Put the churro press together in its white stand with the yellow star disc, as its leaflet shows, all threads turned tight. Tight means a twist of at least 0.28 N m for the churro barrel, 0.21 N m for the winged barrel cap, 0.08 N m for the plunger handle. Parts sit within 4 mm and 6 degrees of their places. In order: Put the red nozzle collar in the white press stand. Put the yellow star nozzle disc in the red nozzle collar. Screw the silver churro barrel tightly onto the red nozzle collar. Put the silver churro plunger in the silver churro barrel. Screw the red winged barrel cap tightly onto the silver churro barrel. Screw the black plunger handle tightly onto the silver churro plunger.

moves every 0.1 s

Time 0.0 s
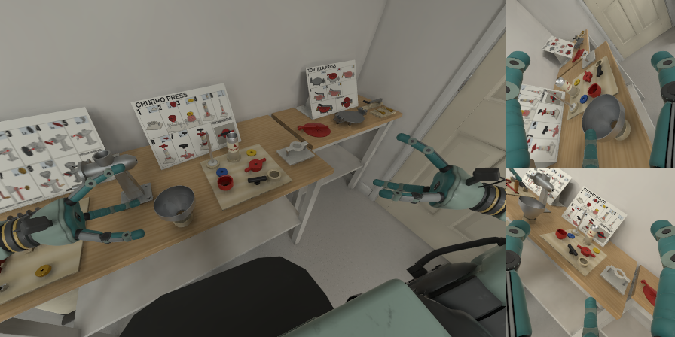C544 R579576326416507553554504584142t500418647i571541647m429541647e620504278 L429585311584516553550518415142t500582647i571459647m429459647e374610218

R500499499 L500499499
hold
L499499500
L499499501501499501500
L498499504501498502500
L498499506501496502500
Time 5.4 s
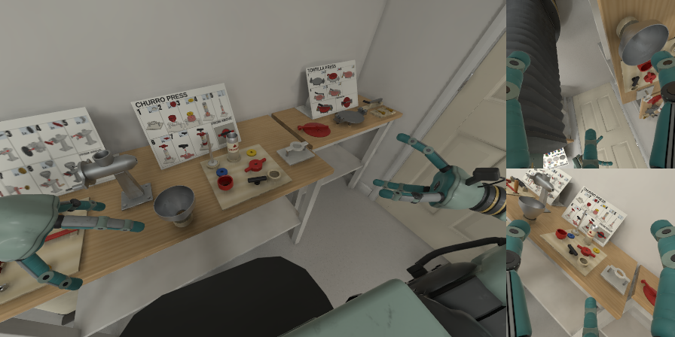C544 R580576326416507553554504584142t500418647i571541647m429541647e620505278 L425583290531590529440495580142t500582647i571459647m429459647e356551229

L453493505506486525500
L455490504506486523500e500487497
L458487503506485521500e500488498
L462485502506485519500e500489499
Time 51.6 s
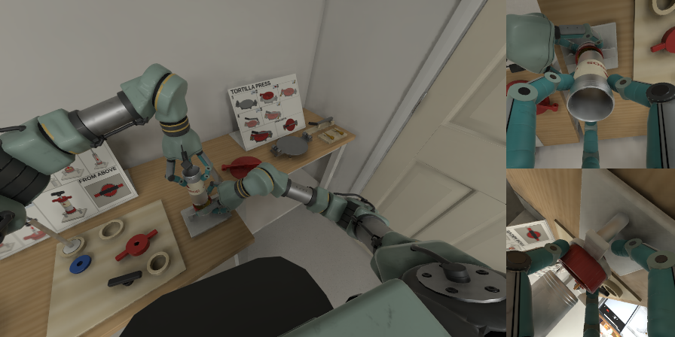C545 R457634339422562506525540412062t500464647i531518647m463524648e568615315 L452597338500600500440500420045t500530646i526485645m473485646e400551292

hold
hold
hold
L501498498500499500500
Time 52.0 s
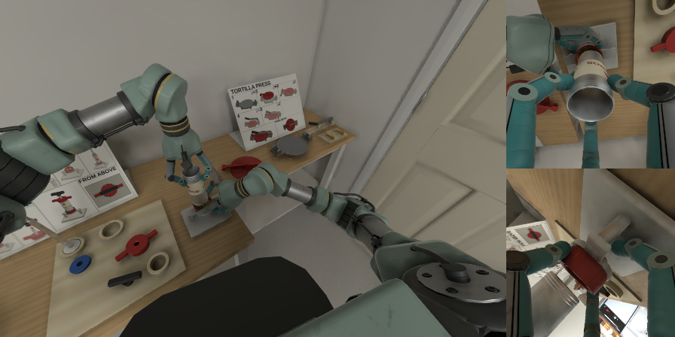C545 R457634339422562506525540412062t500465645i531518647m463526648e568615315 L453597338500600500440500420045t500530646i526485645m473485646e401551292

L501499498500494500500
L502501499500489500500
L502502499500485500500
L502502498500484500500
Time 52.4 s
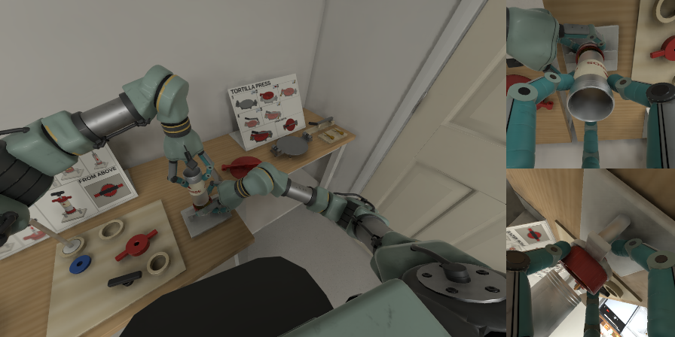C545 R457634339422562506525540412062t500465645i531518647m463526648e568615315 L453597338500600500447500415045t500530646i526485645m473485646e401552293

L502503498501488500500
L501503498
L501504498
L500505498500499500500
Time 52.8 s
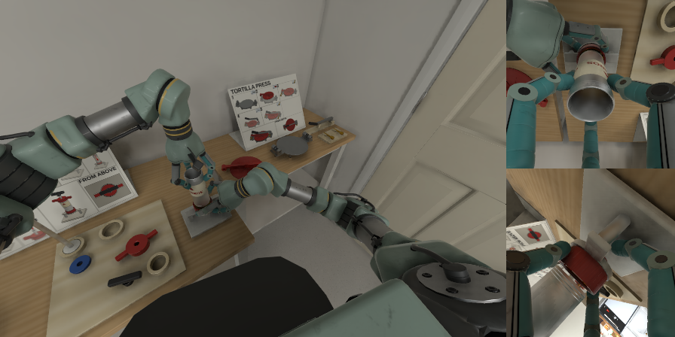C545 R457634339422562506525540412062t500465645i531518647m463526648e568615315 L453599338500600500457500410045t500530646i526485645m473485646e401554293

L500505498
L500505498
L500505498
L500505498
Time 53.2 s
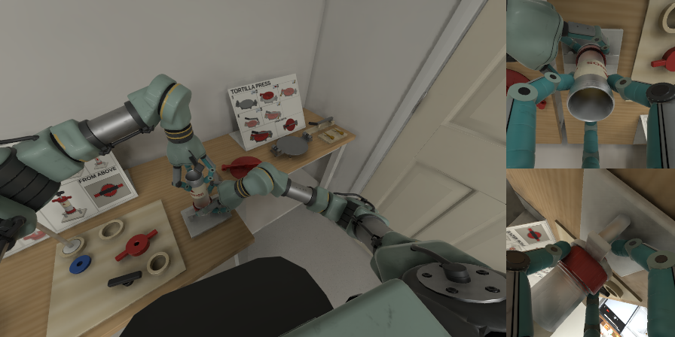C545 R457634339422562506525540412062t500465645i531518647m462525648e568615315 L454602338500600500457500410045t500530646i526485646m473485646e401555293

hold
R500498498500500500500 L500498498
hold
hold
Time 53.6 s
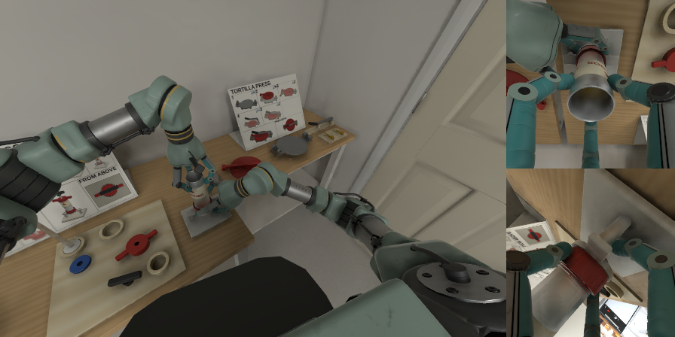C545 R457634340422562506524539411061t500467645i531518647m462527648e568615315 L453602338500600500457500410045t500531646i526486645m474485645e401556293

hold
hold
hold
hold
L499499499500511500500
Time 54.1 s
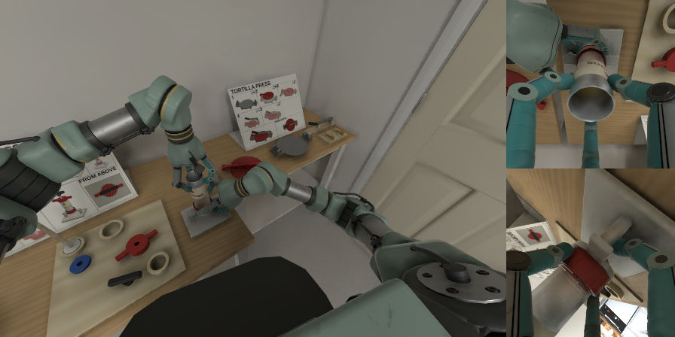C545 R457634340422562506524539411061t500468644i531518647m462527648e568615316 L454602338500600500457500410045t500531646i526486645m474485645e401556293

L499499499500528500500
L498500499500545500500
L498500499500554500500t500485495i484511493m518511492
L498500499501558500500
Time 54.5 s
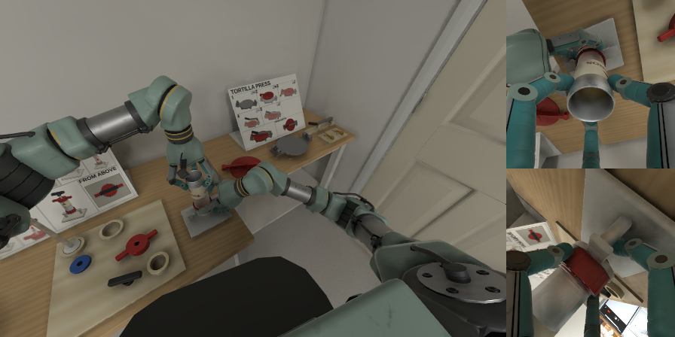C545 R456634340422562506524539411061t500468644i531518647m461527648e567615316 L453602338500600500421500438045t500531646i526485645m473486645e401553293

L498500499501559500500
L498500499501559500500
L498500499500559500500
L498499499500559500500
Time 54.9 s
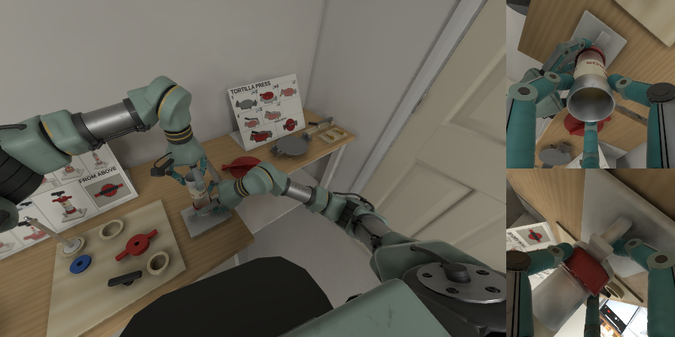C545 R456634340422562506524539411061t500468644i531518647m461527648e567615316 L453602339500600500400500498045t500531646i526485645m474485645e400549292

L499499500500559500500
L499499499501559500500
L499499499501559500500
L499499499501559500500
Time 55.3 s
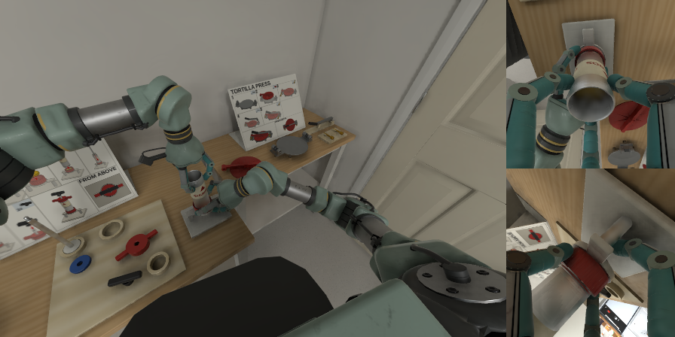C545 R456634340422562506524539411061t500468644i531518647m461527648e567615316 L453602339500600500419500559045t500531646i526485645m473485645e400544292

L499499499500559500500
L499499499500559500500
L500499499501559500500
L500499499501559500500
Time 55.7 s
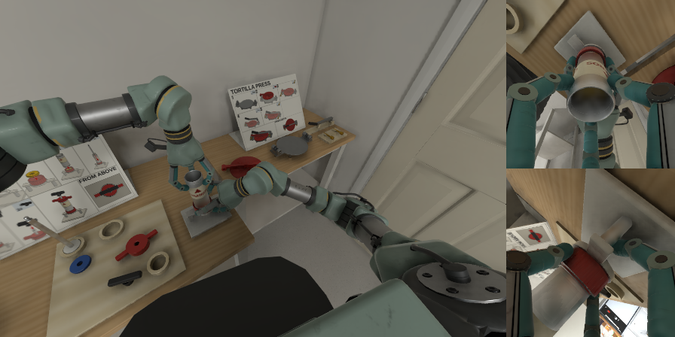C545 R456634340422562506524539411061t500469644i531518647m461527648e567615316 L453602339500600500470500595045t500531646i526485645m473485645e400541291

L500499499501560500500i484512493
L499499499501560500500
L499499498501559500500
L499500499501559500500
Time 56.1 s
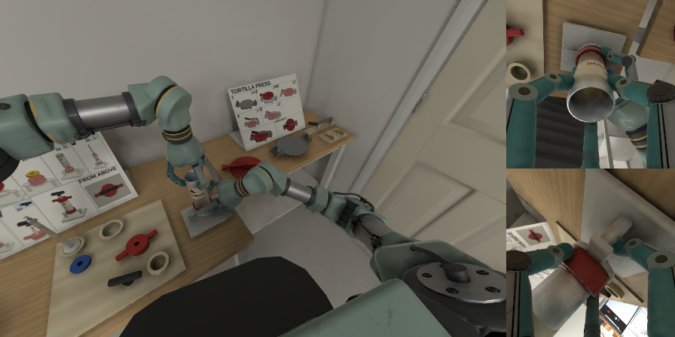C545 R456634340422562506524539411061t500469644i531518647m460527648e567615316 L453602339500600500534500594045t500531646i526485645m473485645e401538291

L500500498500559500500
L500500499500560500500
L500500499500559500500
L499500499501559500500
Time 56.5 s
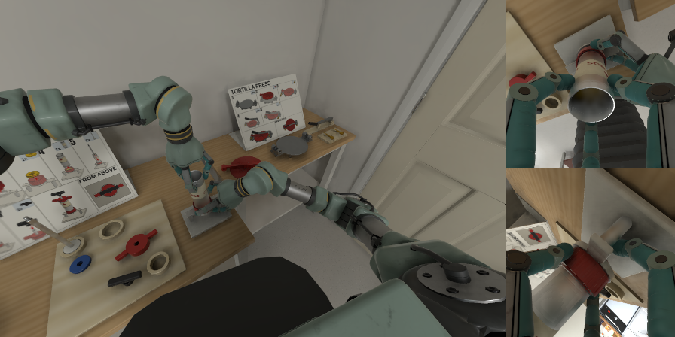C545 R456634340422562506524539411061t500469644i531518647m460527648e567615316 L453602339500600500579500561045t500531646i526486645m473486645e402535290

L499500498501559500500
L499500498501559500500
L499501498500559500500
L500501498500559500500
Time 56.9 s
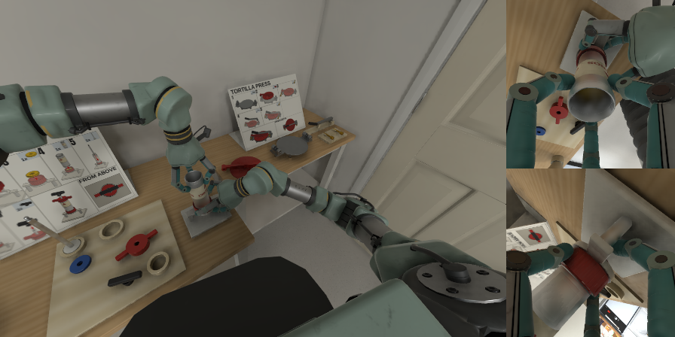C545 R456634340422562506524539411061t500469644i531518647m460527648e567615316 L453602339500600500600500493045t500531646i526486645m473486645e402533290

L500501499500559500500
L500501499501559500500
L499502499501559500500
L499502498501559500500
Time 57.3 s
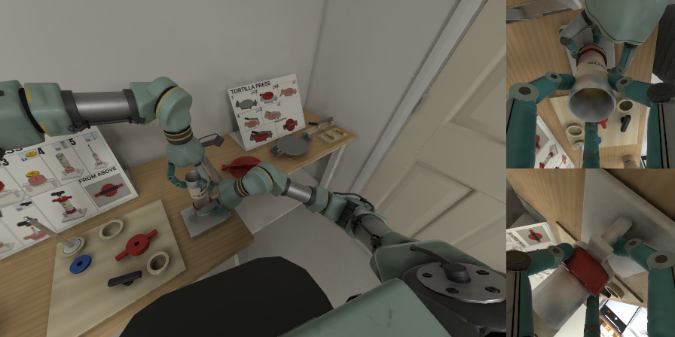C545 R456634340422562506524539411061t500469644i531518647m460527648e567615316 L453602339501600500576500435045t500531646i526486645m473486645e403531290

L499502498500559501500
L499501498500559501500i485511493m518510492
L499501499500559501500
L499502499500548500500
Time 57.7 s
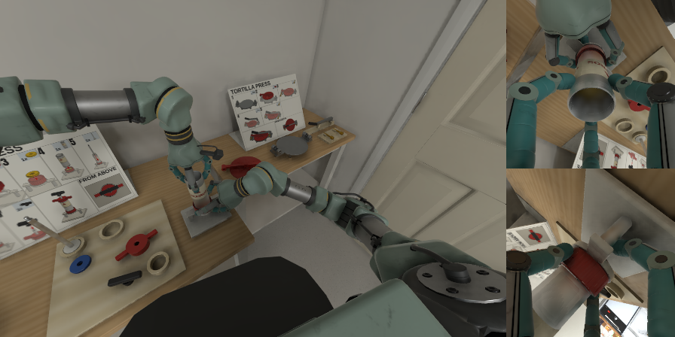C545 R456634340422562506524539411061t500469644i531518647m460527648e567615316 L453602339500600500521500402045t500531646i527487645m474486645e403530290

L499502498500531500500
hold
L499501498
hold
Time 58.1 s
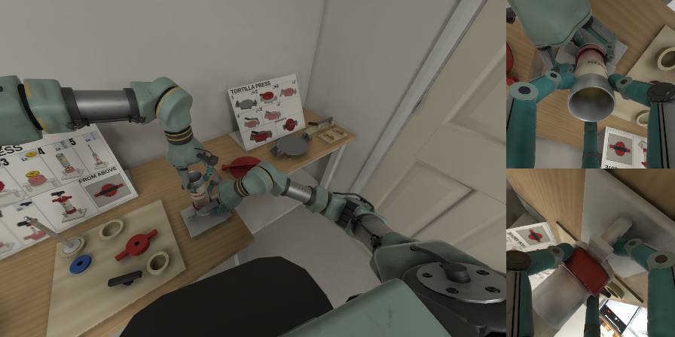C545 R456634340422562506524539411061t500469644i531518647m460527648e567615316 L453602339500600500502500400045t500531646i527487645m474485645e403529290

hold
L499500498t500489497i488507496m512508496
Lt500497499i496502499m504502499
Lt500501500i501500500m499500500
L499500498500496500500t500502500i502499500m498499500
L499500498500477500500t500503500i502498500m497498500
L499500498500456500500t500504500i504497500m496498500
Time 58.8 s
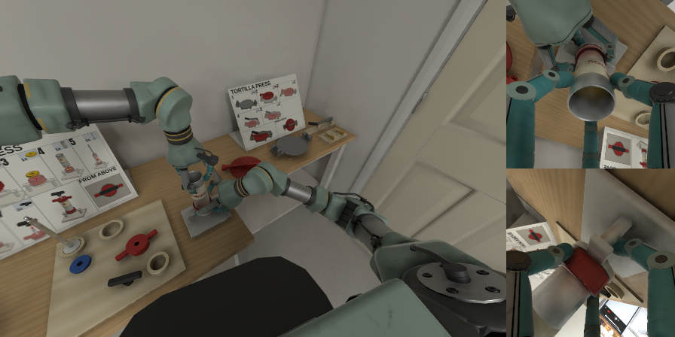C545 R456634340422562506524540411061t500469644i531518647m461527648e567615316 L452603339500600500507500400050t500535646i530486646m472484645e403529290

L499499498500438501500t500505500i505495501m495497501
L500498498500430501500t500504500m496497501
L500498498500428501500t500502500m497498501
L501498498500427500500
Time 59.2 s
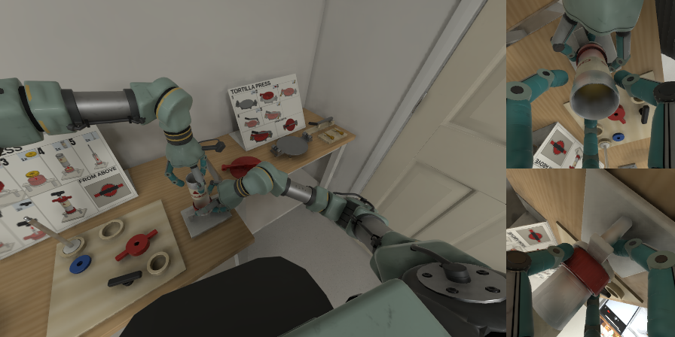C545 R457634340422562506524540411061t500469644i531518647m461528648e568615315 L452603339500600500570500428061t500540646i534481647m467481646e403530290

L500499498500427500500i500499500
L500499498500427500500m499499500
L500499498500427500500
L500498498500427500500
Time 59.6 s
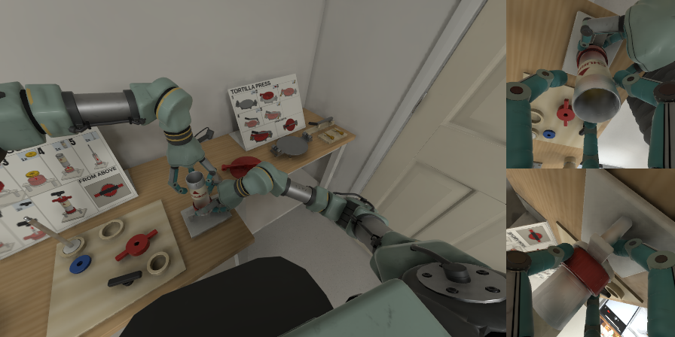C545 R457634340422562506524540411061t500469644i531518647m461528648e568615315 L452603339500600500600500500063t500540646i534480647m466480647e402532290

L500498498500427501500
L500499498500427501500
L500499498500427501500e498512502
L500499498501426500500
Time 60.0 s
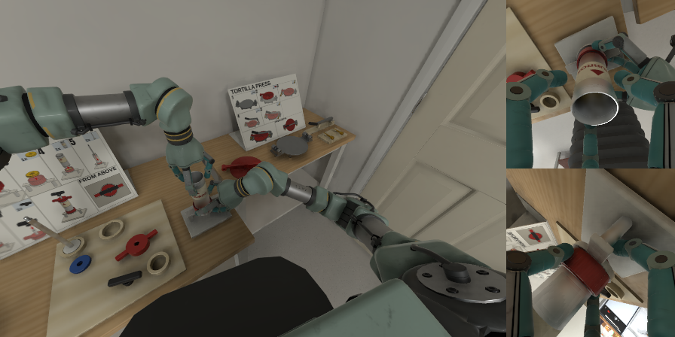C545 R457634340422562506524540411061t500469644i531518647m461528648e568615315 L453603339500600500570500572063t500540646i534480647m466480647e402534290

L500498498500426500500
L500498498500426500500
L500498498500427500500
L500499498500427500500
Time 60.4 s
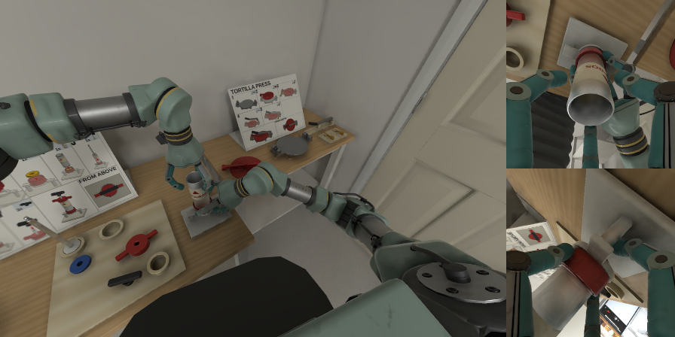C545 R457634340422562506524540411061t500469644i531518647m461528648e568615315 L453603339500600500496500600063t500540646i534480647m466480647e401538291

L500499498500427501500
L500499498500427500500
L500499498500427500500
L500499498500427500500
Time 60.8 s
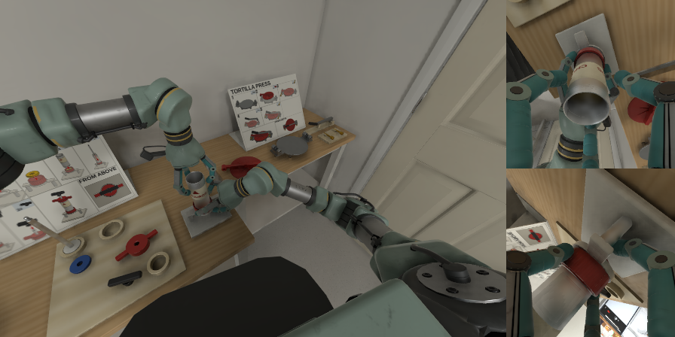C545 R457634340422562506524540411061t500469644i531518647m461528648e568615315 L452603339500600500433500574063t500540646i534480647m466480647e400541291

L500498498500427500500
L500498498500427500500
L500499498500427500500e502518504
L500499498500427500500
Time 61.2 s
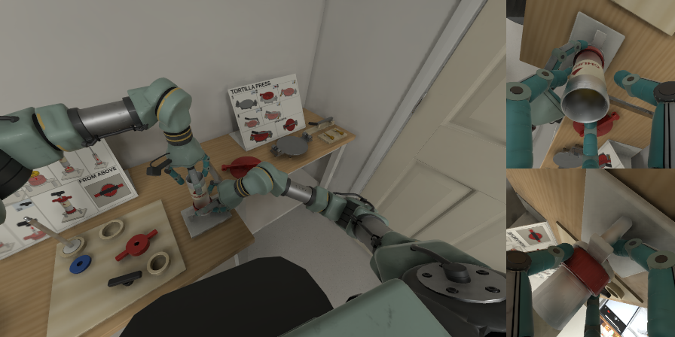C545 R457634340422562506524540411061t500469644i531518647m461528648e568615315 L452603339500600500400500494063t500540646i534480647m466480647e400545291

L500499498499426500500
L500498498500430500500
L500498498500449500500
L500498498500471500500
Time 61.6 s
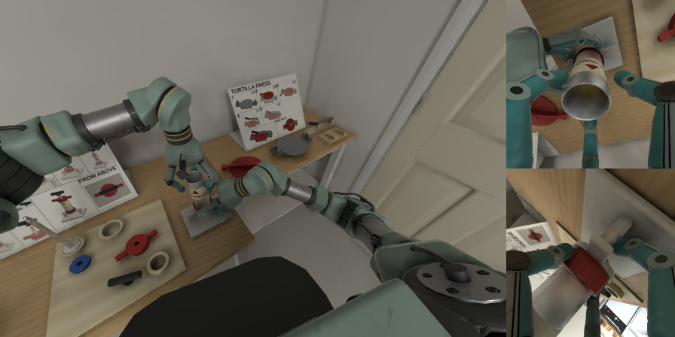C545 R457633340422562506524540411061t500469644i531518647m461528648e568615316 L452602338500600500432500427063t500540646i534480647m466480647e400549292

hold
hold
hold
hold
Lt500492500i493504500m507504500
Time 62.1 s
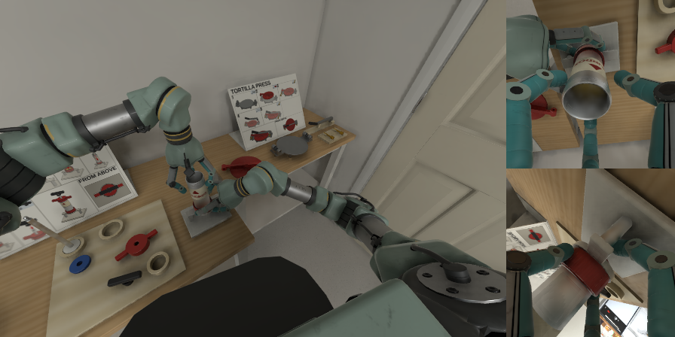C545 R457633340422562506524540411061t500469644i531518647m461528648e568615316 L452602338500600500439500421063t500540646i534480647m466480647e400550292

L500499498500501500500t500498499i496502499m503502499
L500499499500502500500t500489498i486508496m514508496
L500499499500503500500t500483494i477514490m523513490
L500498499501503500500t500477491i470518484m528517485
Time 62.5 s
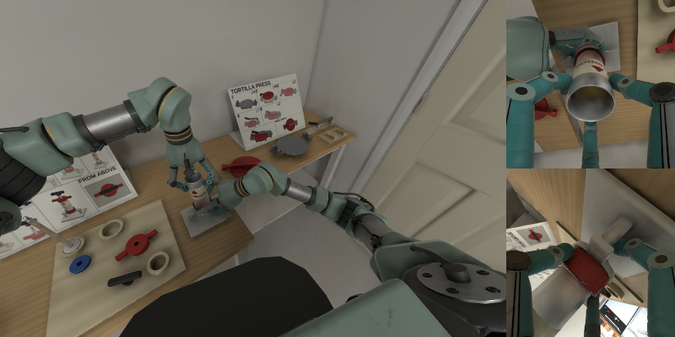C545 R456633340422562506524540411061t500469644i531518647m461528648e567615316 L453603338500600499438500422046t500532645i528484645m475485644e400550292

L499499498501503500500t500479491m524514487
L499500498501512500500i472516485
L500501498500528500500i473516486
L500502498500544500500t500480492
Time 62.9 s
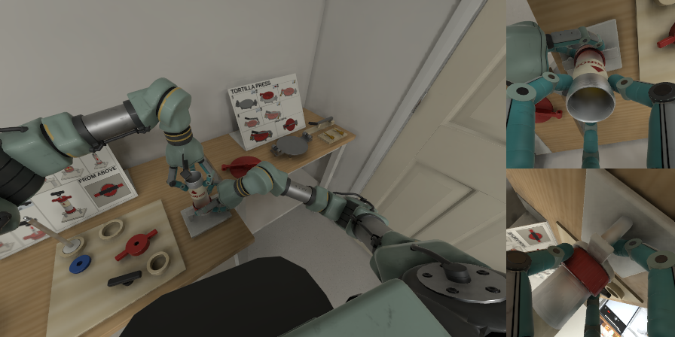C545 R456633340422562506524540411061t500469644i531518647m461528648e567615316 L453603338500600500429500429044t500531645i527484645m475486644e400549292

L501502499500554500500m525513487
L500501498500558500500
L500501498500559500500
L500501498500559500500
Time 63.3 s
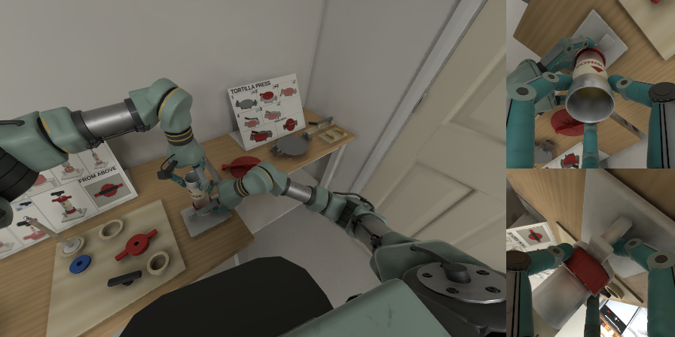C545 R456633340422562506524540411061t500469644i531518647m461528648e567615316 L453603339500600500402500481044t500531645i527484645m475486644e400546292

L500501498500559500500
L500501498500559500500
L500500498500560500500
L500500498500560500500
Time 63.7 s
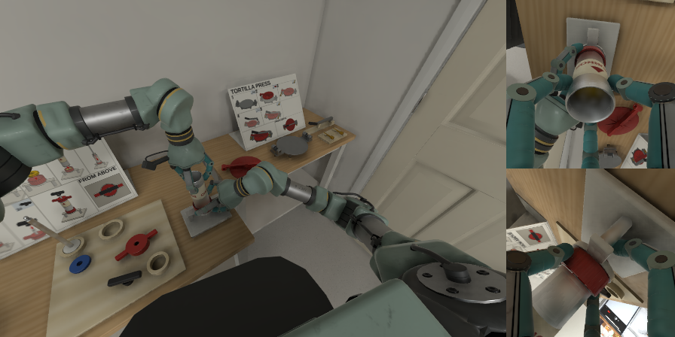C545 R456633340422562506524540411061t500469644i531518647m461528648e567615316 L453603339500600500410500544044t500531645i527484645m475486644e400542291

L499500498500560500500
L499500498500559500500
L499501498500559500500
L499501498500559500500
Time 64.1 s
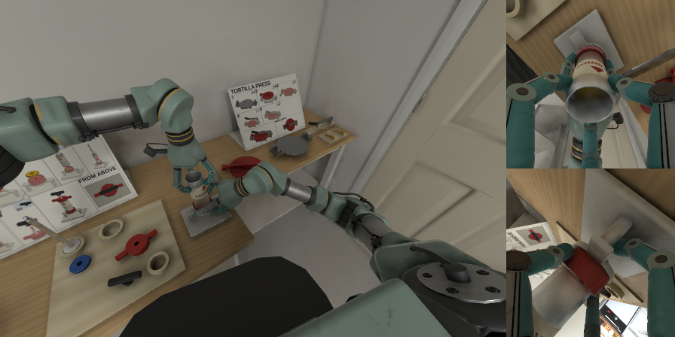C545 R456633340422562506524539411061t500469644i531518647m460527648e567615316 L453603339500600500455500589044t500531645i527484645m475486644e401539291

L499500498500559500500i474518485
L499500498500559500500
L499501499500559500500
L499501499500560500500
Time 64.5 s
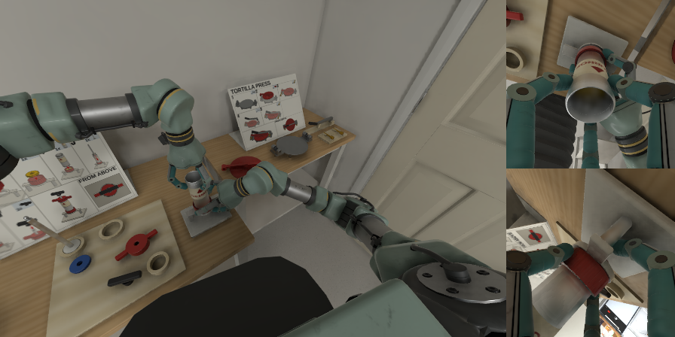C545 R456633340422562506524539411061t500469644i531518647m460527648e567615316 L453603338500600500517500599044t500531645i527484645m475486644e402536291

L498501499501560500500
L498501499501560500500
L498501499501559500500
L499501499500559500500
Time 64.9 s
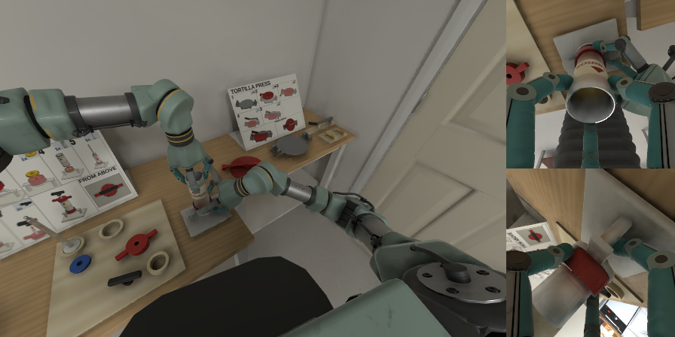C545 R456634340422562506524539411061t500469644i531518647m460527648e567615316 L453603338500600500573500568044t500531645i526484645m475486644e402534291

L499502499500559500500
L499502500500559500500
L499502499501559500500
L499502500501560500500
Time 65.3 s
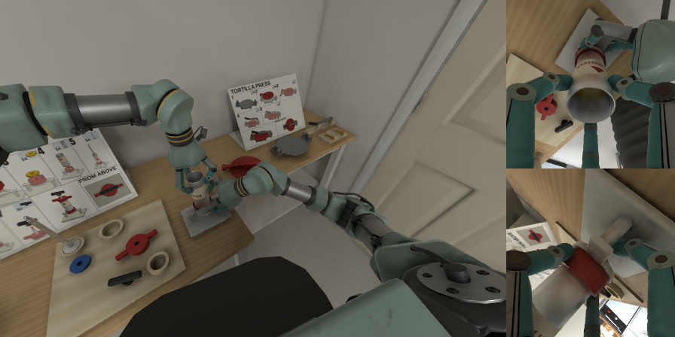C544 R461631342422562507523539411061t500469644i531518647m460527648e572613317 L458601341500600500599500510044t500531645i526484645m475486644e407530293

L500502499501560500500
L500503499501560500500
L500503499501559501500
L500503499501559500500
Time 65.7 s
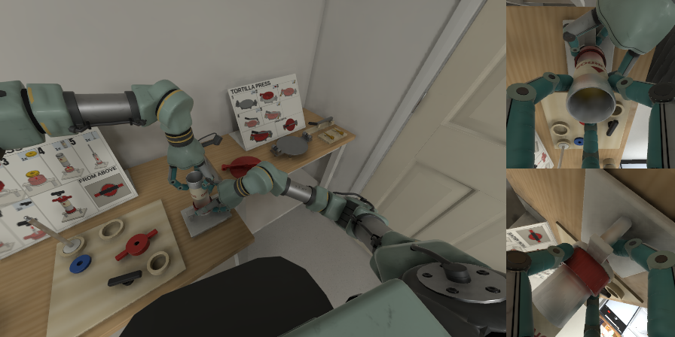C544 R461631342422562507523539411061t500469644i531518647m460527648e572613317 L458601341501600500589499455044t500531645i526484645m475486644e407528293

L500502499500559500500
L500502499500560500500
L500503499500560500500
L501503499501560500500
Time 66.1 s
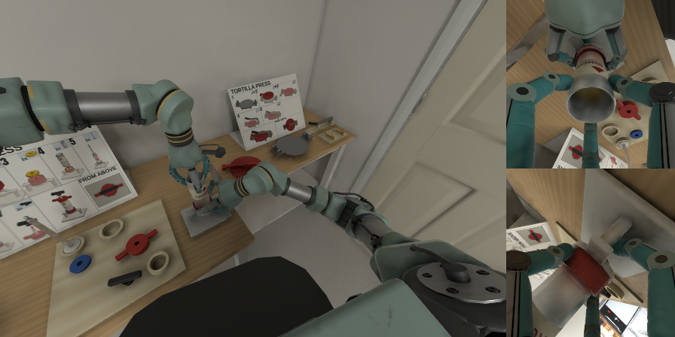C545 R457634340422562506524539411061t500469644i531518647m460527648e567615316 L453604339500600500538500407044t500531645i526484645m475486644e404530290

L501503499501550500500
L500502498501533500500i475518486m525512487
L500502498500516500500
hold
